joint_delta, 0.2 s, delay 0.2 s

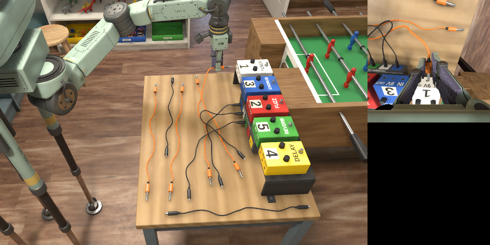R joints -59 104 80 77 -101 -100 -22, 786 193 146, 5 0 -100, -5 100 -1, 12. Torso joints 611. Base. Camera 583 -745 843, 5 68 -73, 100 -8 0

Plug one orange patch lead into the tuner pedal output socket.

R537476514498526516514488 B500500500
